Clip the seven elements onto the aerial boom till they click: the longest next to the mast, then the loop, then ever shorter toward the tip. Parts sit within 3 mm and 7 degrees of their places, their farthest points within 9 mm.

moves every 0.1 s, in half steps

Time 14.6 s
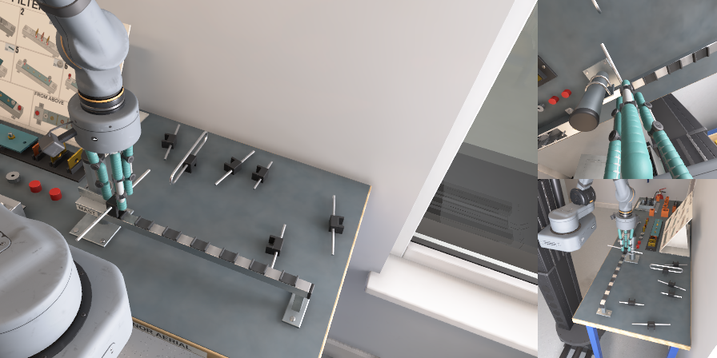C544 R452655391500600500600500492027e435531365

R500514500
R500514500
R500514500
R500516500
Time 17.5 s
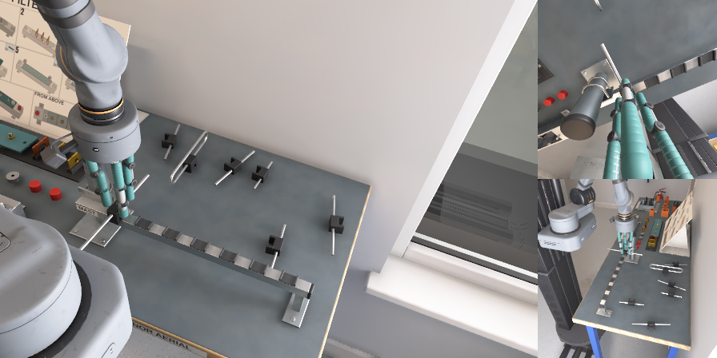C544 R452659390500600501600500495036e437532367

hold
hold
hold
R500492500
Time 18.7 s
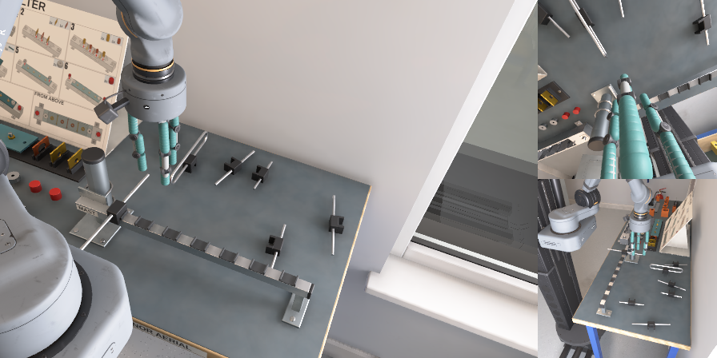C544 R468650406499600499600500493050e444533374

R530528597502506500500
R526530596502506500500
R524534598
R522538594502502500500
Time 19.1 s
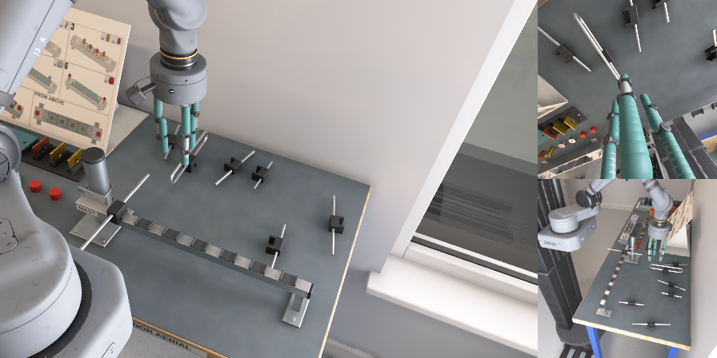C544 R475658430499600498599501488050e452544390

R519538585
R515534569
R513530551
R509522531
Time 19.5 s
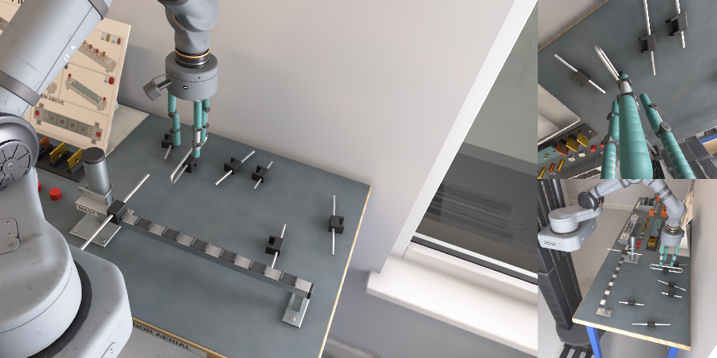C544 R478665443499600498599501488050e457555402

R503510514
hold
hold
hold
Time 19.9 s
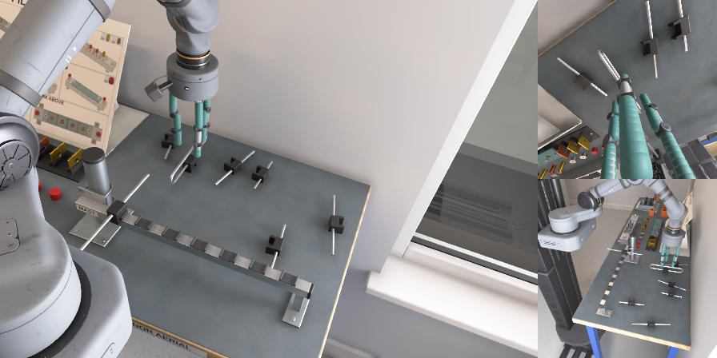C544 R479665444499600499599501488050e458556403

R496520502502502498500
R492538505
R492540503502500500500
R498534502
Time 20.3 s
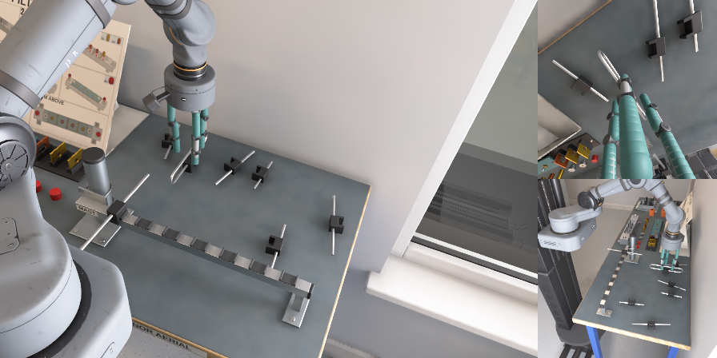C544 R477672445500600500599500487050e457559405

R502528500
R502522500
R500518500
R500514500
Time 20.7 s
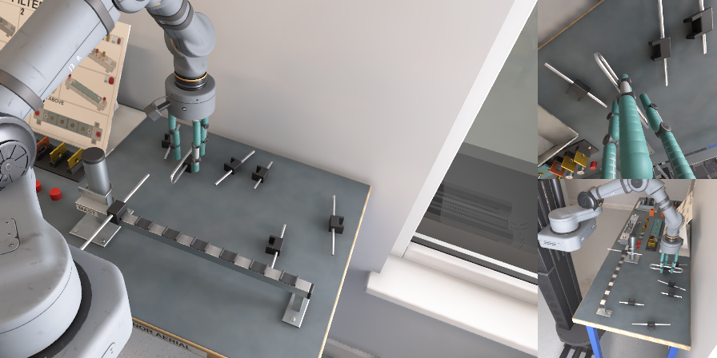C544 R478678445500600500599500487050e458563406

R500508500
hold
hold
R500502500500500500460
R500502500500500500460
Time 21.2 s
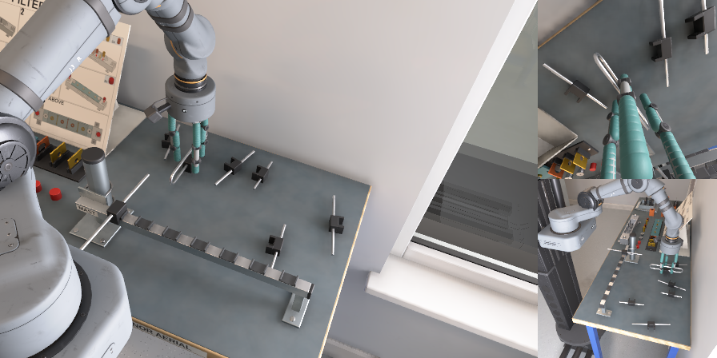C544 R478678445500600501599500487049e458564407

R500502500500500500460
R500500500500500500460
R500500500500500500466
R500498500
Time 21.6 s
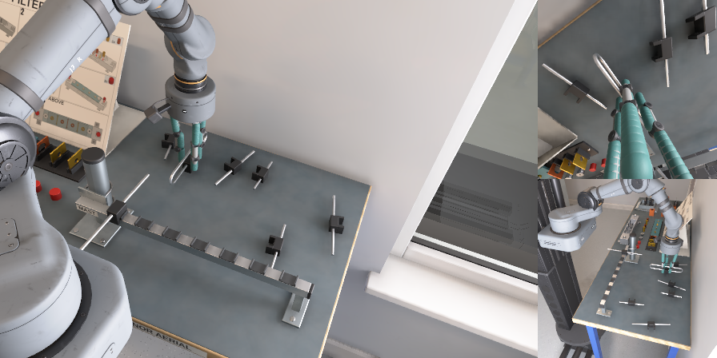C544 R478679445500600501599500487029e459564407

R500484496
R497468486
R494454458
R489446433
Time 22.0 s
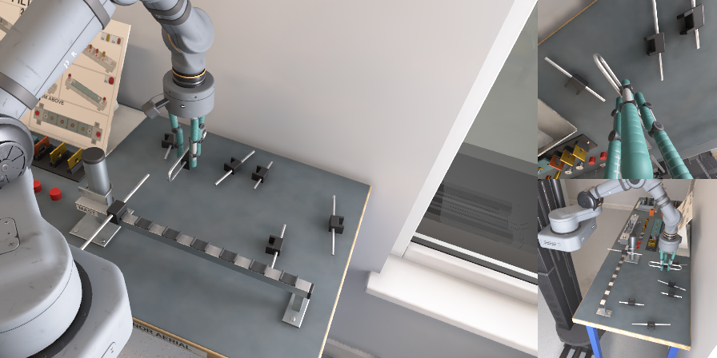C544 R477672441500600501599500488028e457557402

R486448419
R487456413e475450434
R487464411496502500500e475452434
R485466409
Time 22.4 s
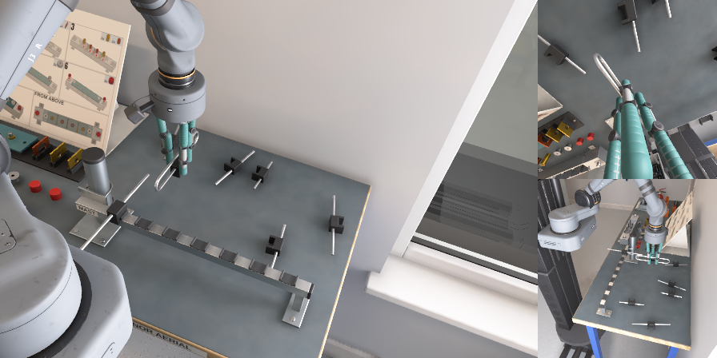C544 R474662422500600502599500487028e452545388

R485468407498502500500
R487472407498502500500
R484476405
R481478407496502500500
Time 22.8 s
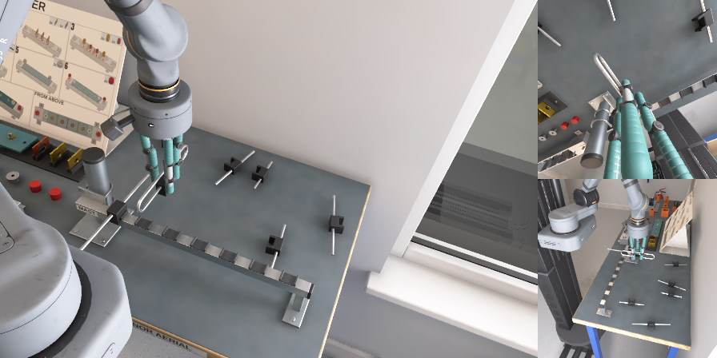C544 R471656405501600502599500486028e447535373

R481484413
R480492424
R480500444
R482508466
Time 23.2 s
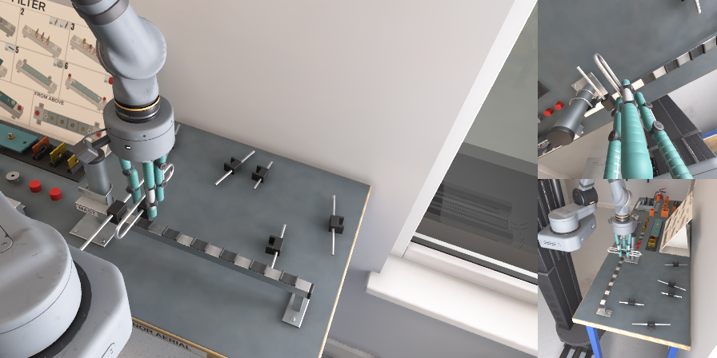C544 R466653386501600502599500485028e442530363

R488508485
hold
hold
hold
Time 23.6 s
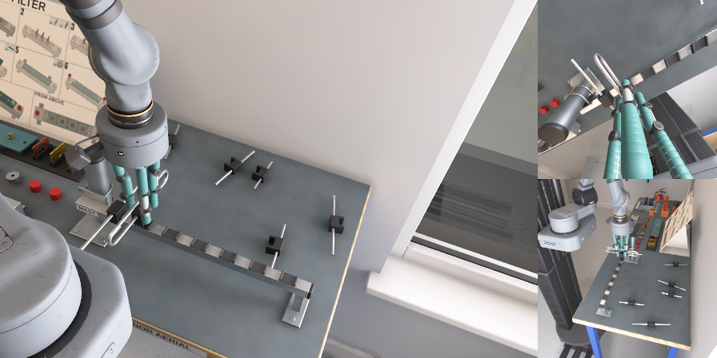C544 R465654384500600500599500485028e442530363

R502504502
R502508502498500500500
R502510502
R500514500
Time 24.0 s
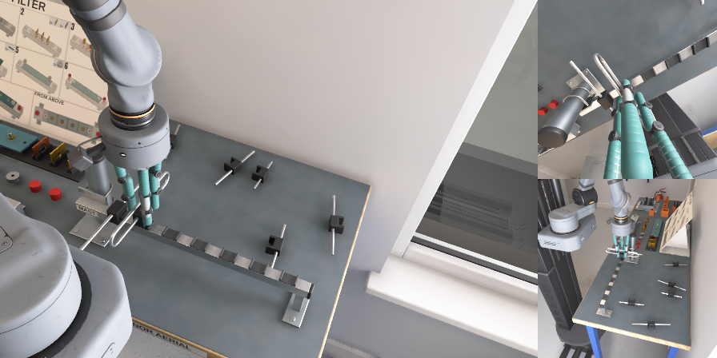C544 R465656384500600499599500485028e443531364

R500516500
R500514500
R500514500
R500516500
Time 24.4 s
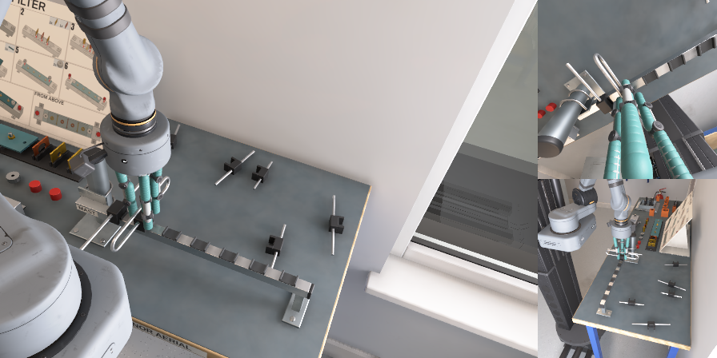C544 R465659384500600500599500485028e446533366

R498514498
R498512500
R498512500
R498514500e502512504
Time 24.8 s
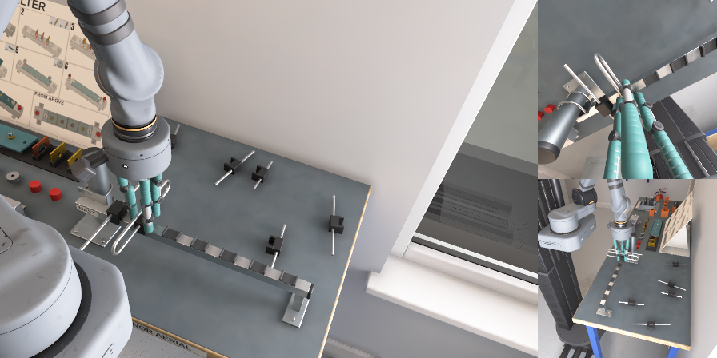C544 R465661384500600500599500485028e447534367

R498516500
hold
hold
R498520500
R498522500
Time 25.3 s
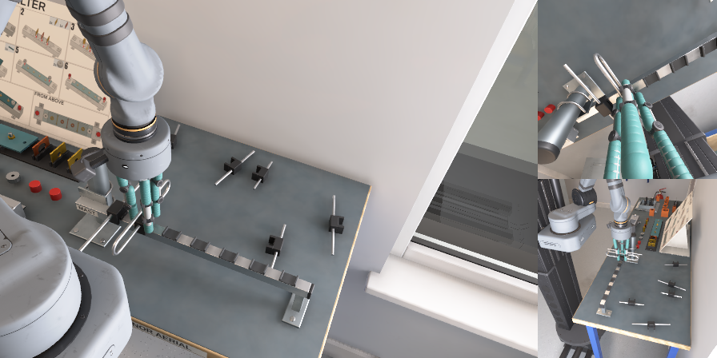C544 R465661384500600500599500485028e446534367

hold
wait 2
R498510500
R498498498
R498496498
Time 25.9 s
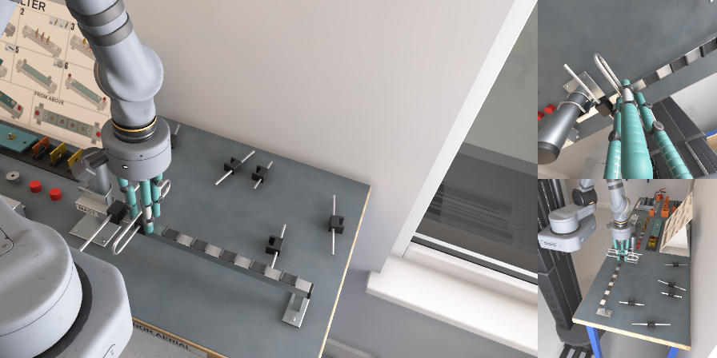C544 R465661384500600500599500485028e446534366

hold
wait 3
R498496498498500500522
hold
hold
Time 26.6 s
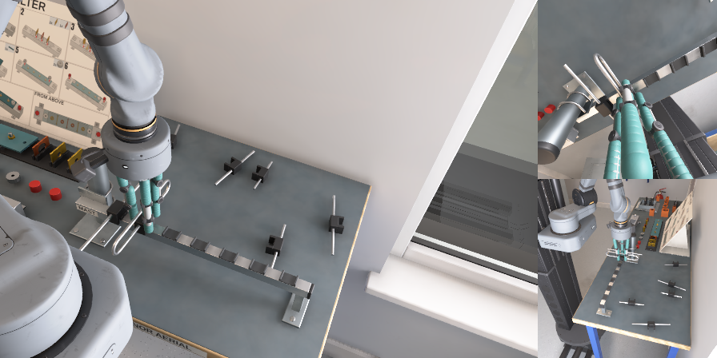C544 R465661384500600500599500485028e446534366

hold
hold
R498496500
hold
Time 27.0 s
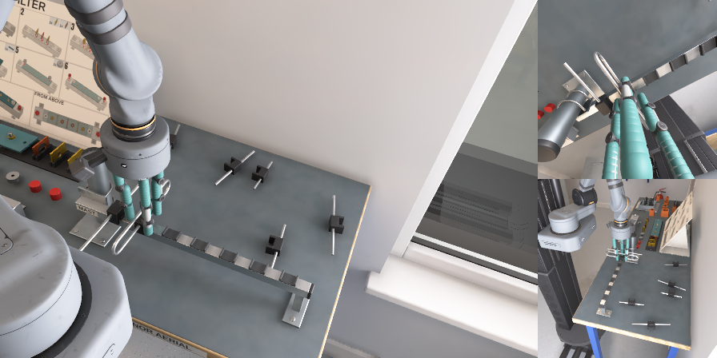C544 R465660384500600500599500485044e446534366

hold
hold
hold
R500492500
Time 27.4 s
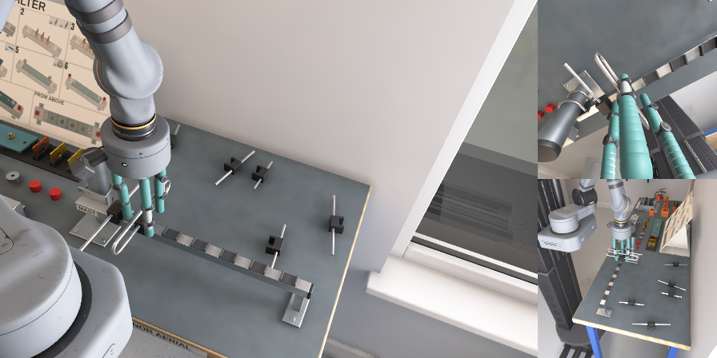C544 R465660384500600500599500485050e446534366

R500476500
R500460500
R500448500
R523450506
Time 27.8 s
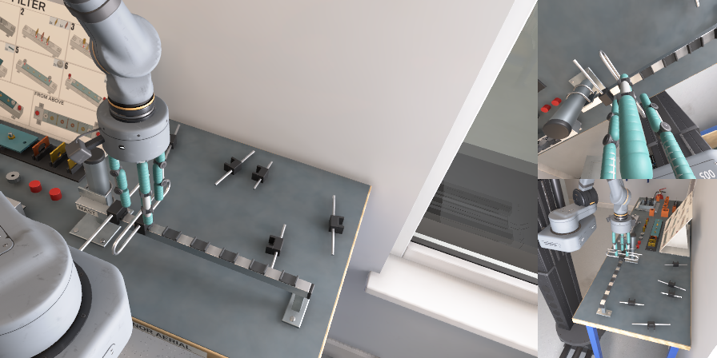C544 R465651384500600500599500485050e441529362

R564462516
R597478526500500498500
R607498529500498496500
R606512530499498494500
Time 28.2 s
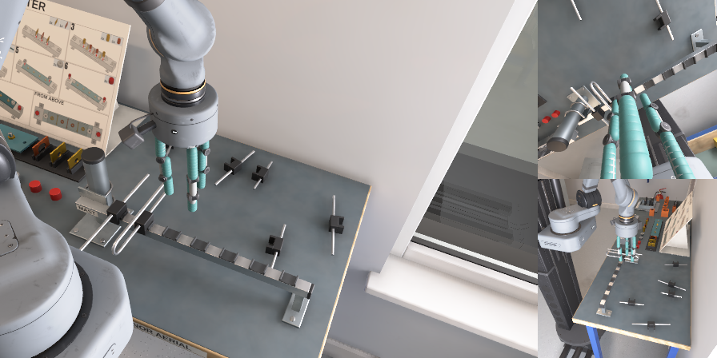C544 R486647390502600499599498486050e449530365

R605518528499498492500
R607520529499498490500
R607524529501498490500
R605528528501500490500e563538528
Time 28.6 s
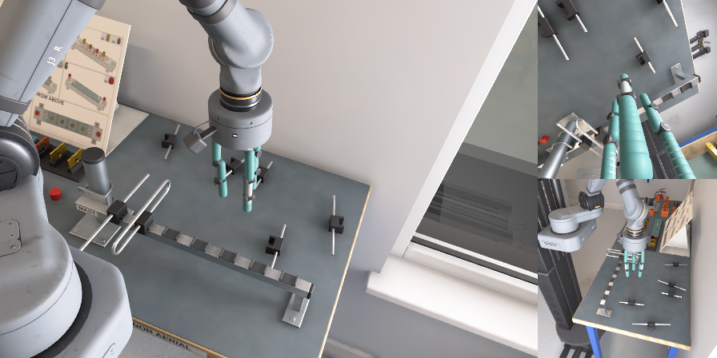C544 R509652396508600498599492487050e466537373

R603530528501498488500e561542528
R601530528501498488500e561548528
R604532530501498490500e563550526
R603536528499498490500e569550529
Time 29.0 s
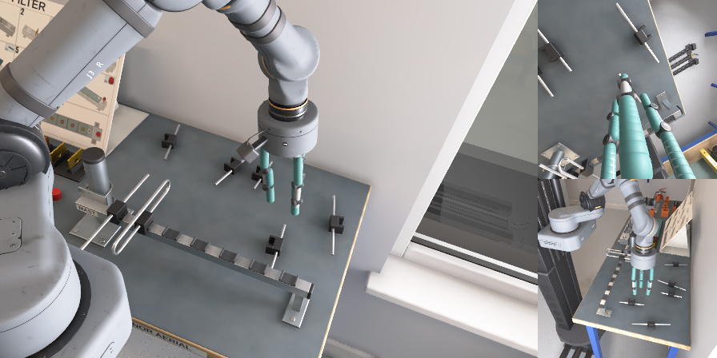C544 R532659402514599497598486489050e481547379

R601538528501498490500e567552525
R595538527
R585536524502500496500
R570532521
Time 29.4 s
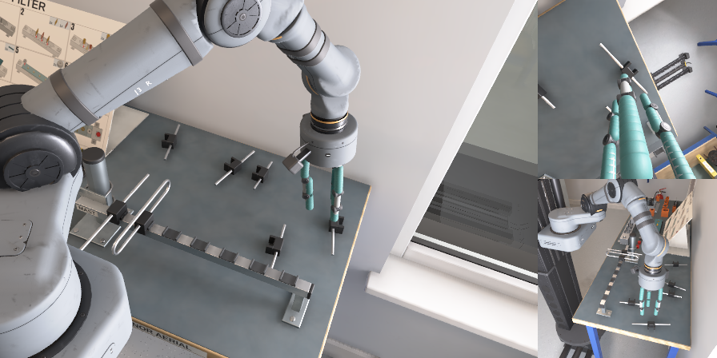C544 R552667407517598497598483489050e496559384

R550528517
R529520509
R510510503
hold
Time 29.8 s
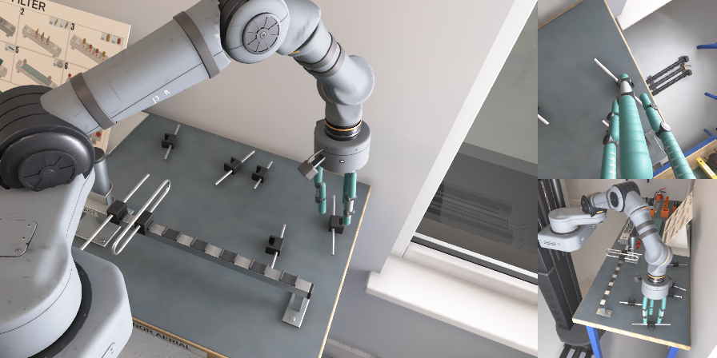C544 R558671408518598497598482489050e503564386

hold
hold
R498516502
R498532502
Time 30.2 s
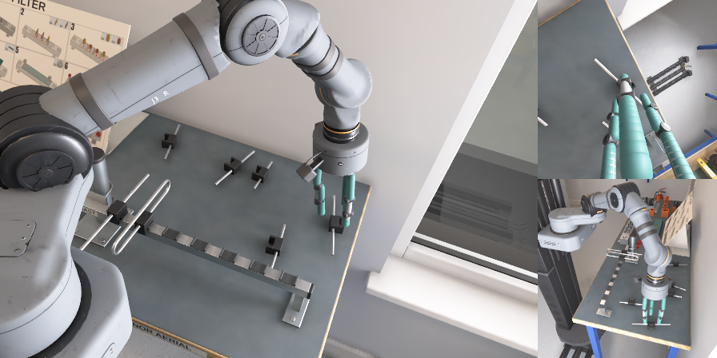C544 R557673408518598498598482489050e503565386

R498540502502498498500
R500538502
R500528500500500500500
R500518500
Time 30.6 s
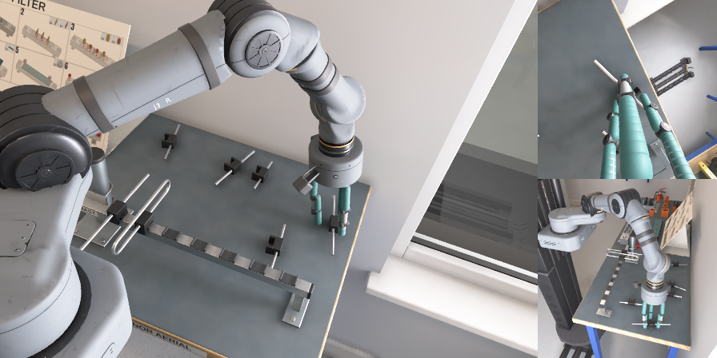C544 R557680409518598498598481490050e504570387

R500508500
hold
hold
R500502500500500500460
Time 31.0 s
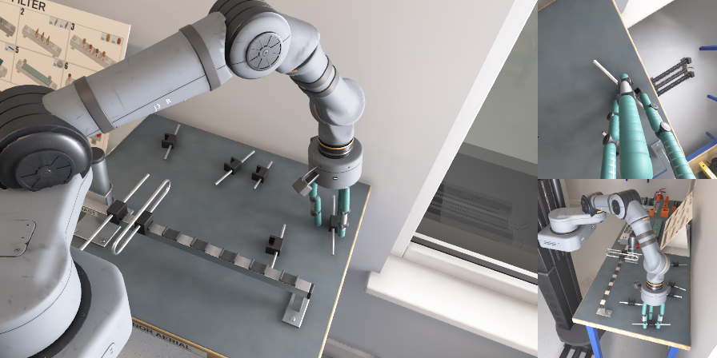C544 R557681409518598498598481490050e504571387

R500504500500500500460
R500504500500500500460
R500502500500500500460
R500502500500500500461
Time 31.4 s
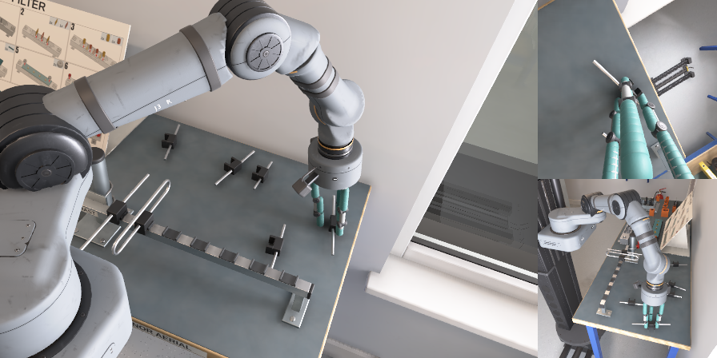C544 R557681409518598498598481489038e504571387

R500498498
R494484497
R485466493502500502500
R458454484503500512500
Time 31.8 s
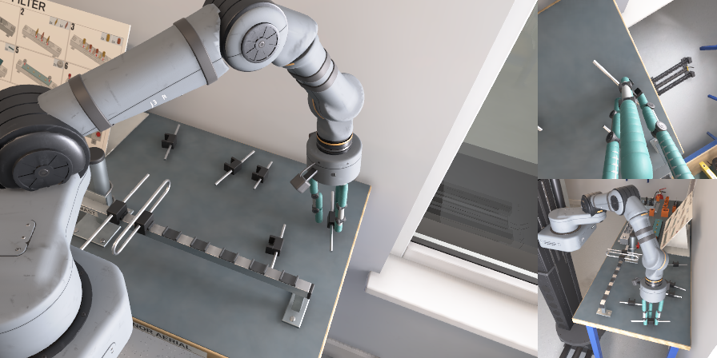C544 R556678408518598499598482489037e502567386

R435452472506500521500
R431458473509502529500
R433464475512504537500
R437470478512506541500
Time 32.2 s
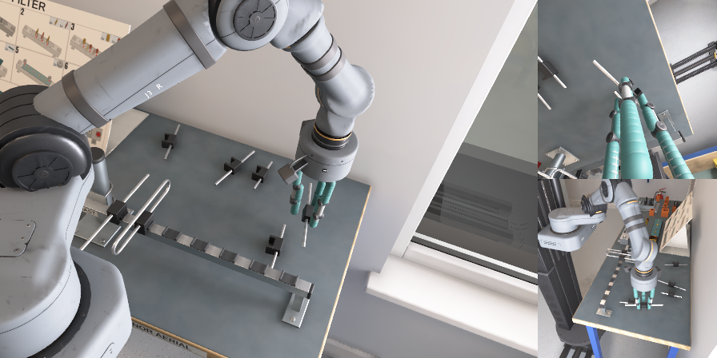C544 R541668402499600506599502487037e501557379

R439472478512508541500
R439472478512508541500
R437474478510508541500
R439474478510508541500e531508471
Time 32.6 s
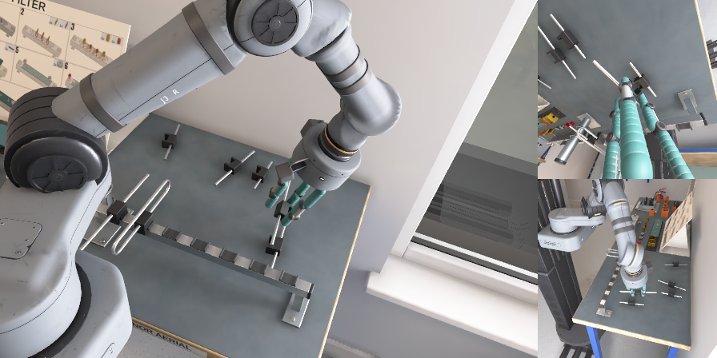C544 R528662398470594515593532483037e507554372

R439476478508506541500
R437476476508506543500
R437478476508506543500
R439478476508506541500
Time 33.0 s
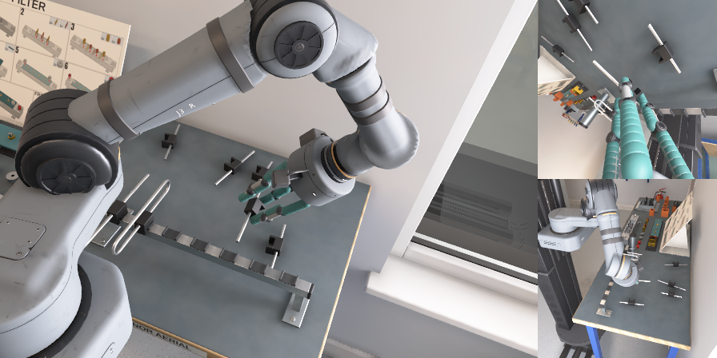C544 R512656392441577525575563482037e515556366

R437480474506506542500
R437484474504506542500
R435486474506504542500
R433488473508502539500
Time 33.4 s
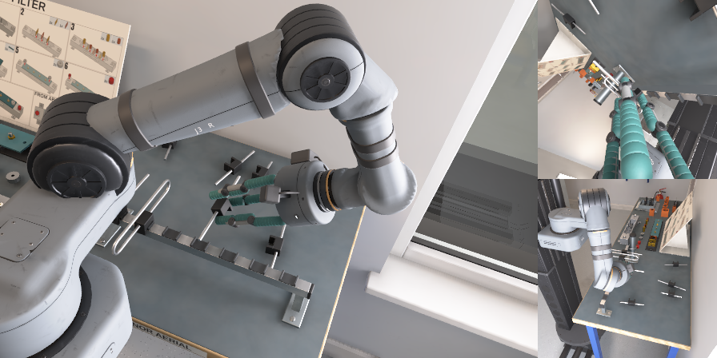C544 R500653387424557530555582482037e523562360

R429492469508500535500
R424502467505498526500
R429512469504498516500
R443516476
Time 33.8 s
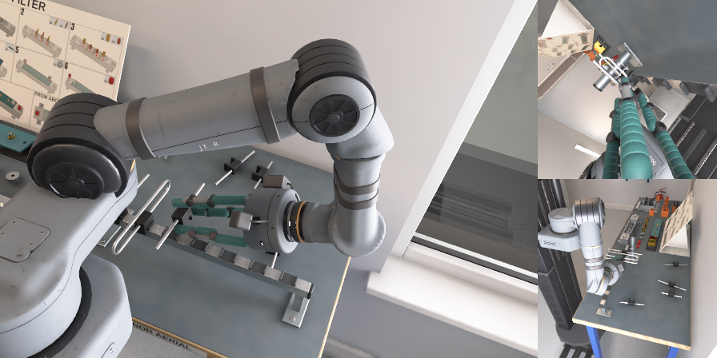C544 R482653380414538533536592487037e527569355

R462518482
R483512492
hold
R502500500
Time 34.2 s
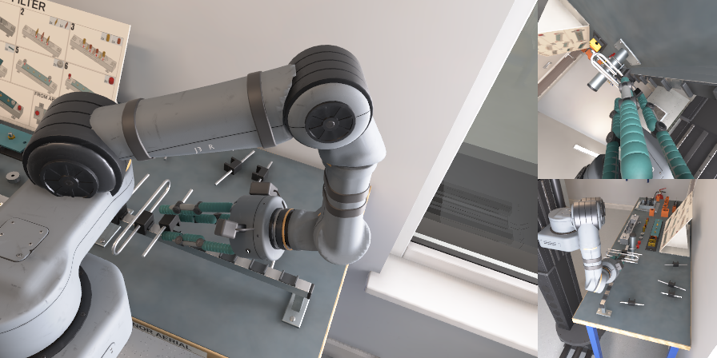C544 R479655378414539532536592487037e526570354

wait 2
R500500500
hold
R502504502500500502500
R502510502
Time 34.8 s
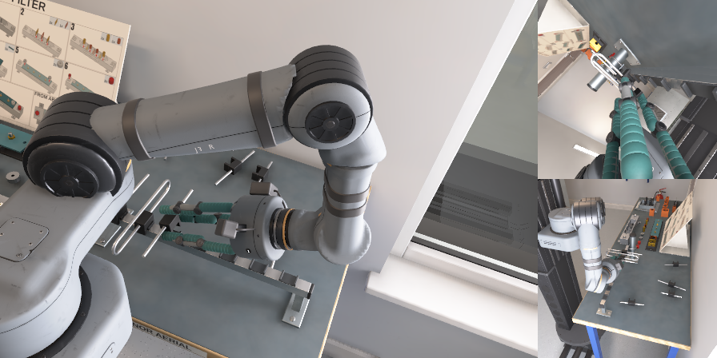C544 R479655378413538532536592487037e527570354

R502516502
R502518500
R500518500
R500518500
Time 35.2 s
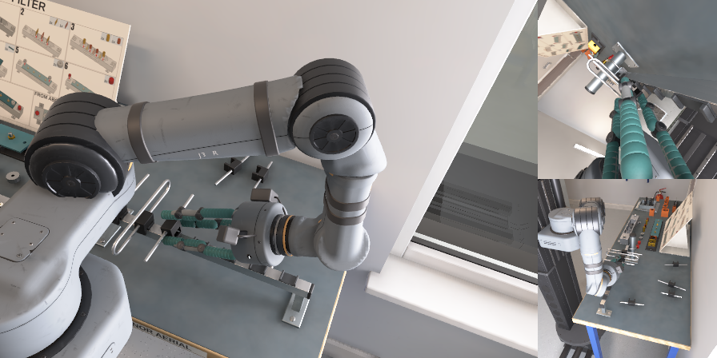C544 R479659379413538532536593487037e528574354

R500518500
R498518500
R498516500
R498520500
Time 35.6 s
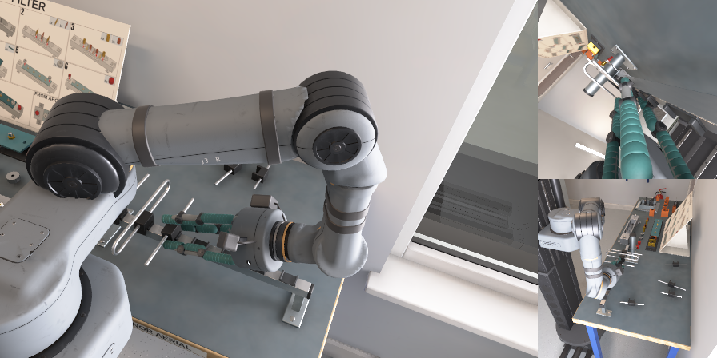C544 R479662379413537533534593487037e530578354

R498522500
R498524500
R498524500
hold
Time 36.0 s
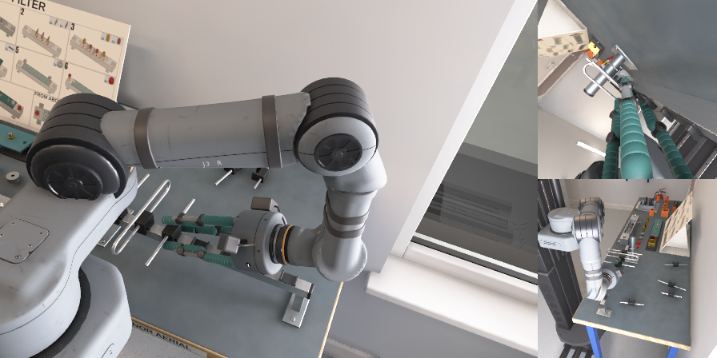C544 R479662379412535533533594487037e530579354

hold
hold
R500510500
R500498500
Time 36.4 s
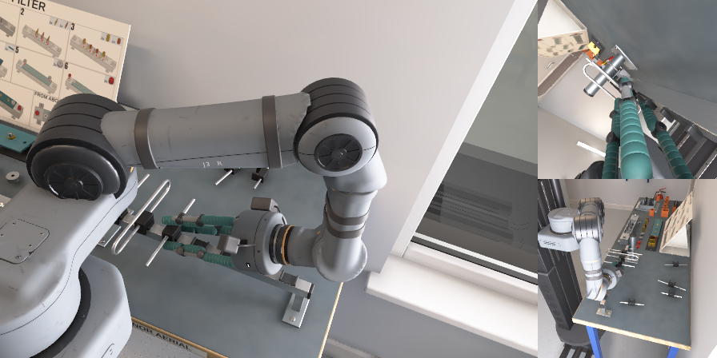C544 R479662379413535533533593487037e530579354

R500496500
hold
hold
hold
hold
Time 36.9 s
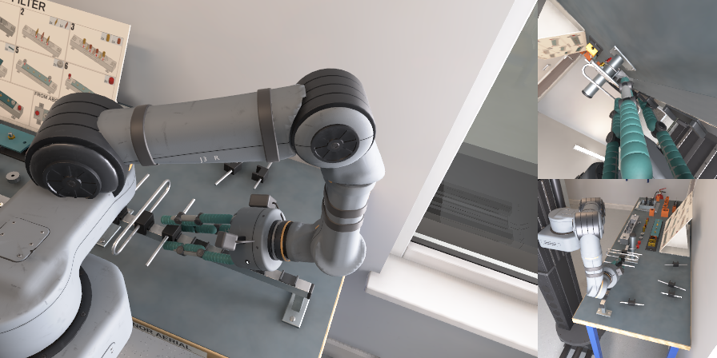C544 R479662379413538532536592487037e529577354

hold
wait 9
R500496500500500500513
hold
hold
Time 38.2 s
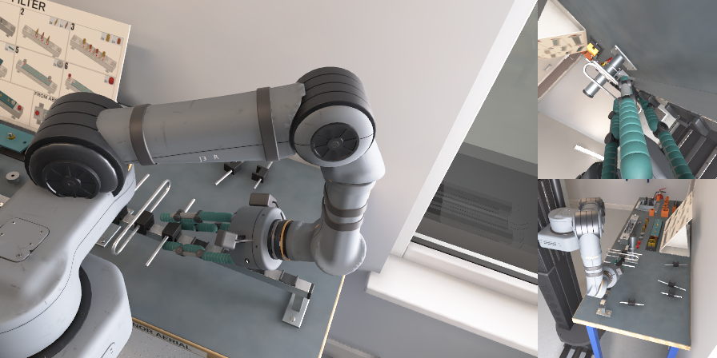C544 R479662379413538533536592486047e529576354

hold
R502502498
R512494495
R525482491
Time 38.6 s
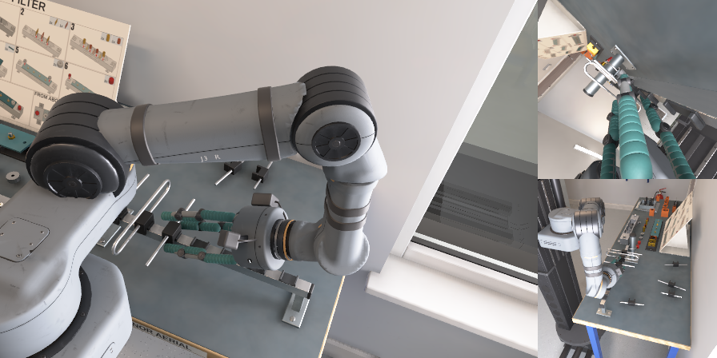C544 R481661378413538533536592487050e529576354

R538460496484506500500
R545440508464516502500e473436507
R540444522448526503500
R532462535438532504500
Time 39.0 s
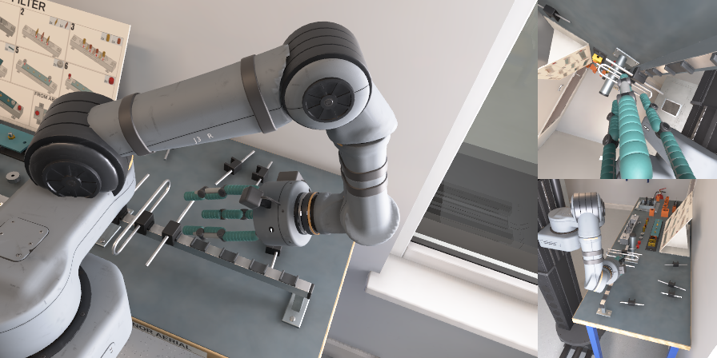C544 R490650381418547532531584454050e525564355

R525480544436536502500
R521490544438538502500
R517496545438542502500
R515502545440546500500
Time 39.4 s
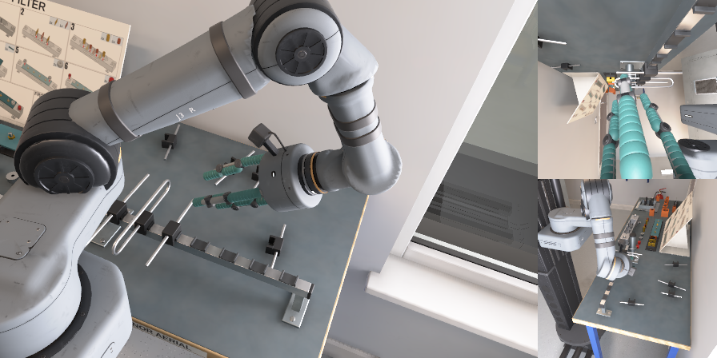C544 R494648391426561529509551415050e516556362

R515506547442548500500
R513506547444550500500
R511508545446552499500
R511510545447554497500
